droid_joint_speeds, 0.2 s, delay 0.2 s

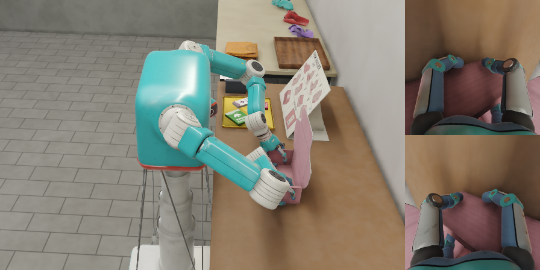R joints 64 45 -92 121 -156 78 148, 427 -155 34, 58 2 -81, -60 69 -41, 44, tips 0 -29 124, 29 0 123, 0 29 123, -29 0 124. L joints 64 32 -87 112 -150 80 145, 430 78 30, 53 -5 -84, 63 69 36, 43, tips 0 28 123, 28 0 123, 0 -28 123, -28 0 123. Torso joints 468. Base. Camera 91 -1432 1174, 1 83 -56, 100 1 2

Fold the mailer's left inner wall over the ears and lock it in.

[0.22, 0.13, 0.12, 0.25, 0.50, 0.10, -0.02, 0.65, 0.000, 0.000, 0.000, 0.000, 0.000, 0.000, 0.000, 0.000, 0.000, 0.000, 0.000, 0.000, 0.18, 0.11, 0.17, 0.28, 0.41, 0.16, -0.02, 0.66, 0.000, 0.000, 0.000, 0.000, 0.000, 0.000, 0.000, 0.000, 0.000, 0.000, 0.000, 0.000, -0.002, 0.000, 0.000, 0.00]
